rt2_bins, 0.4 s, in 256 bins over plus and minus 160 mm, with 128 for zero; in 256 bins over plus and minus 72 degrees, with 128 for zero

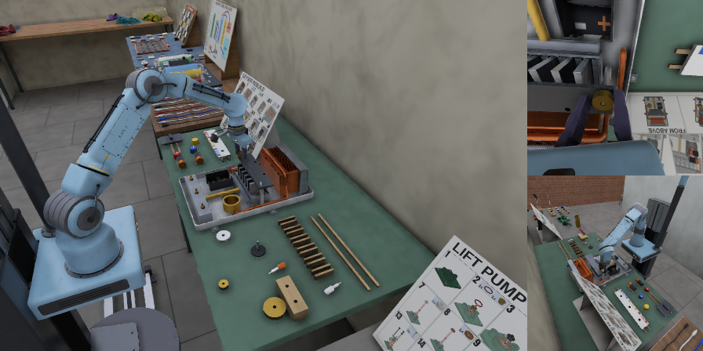R 612 256 102, 1 -1 -100, -27 96 -1, 35. Base. Camera 284 -844 772, 30 77 -57, 92 -38 -3

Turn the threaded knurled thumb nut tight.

0 120 121 128 128 129 216 130 128 128 128
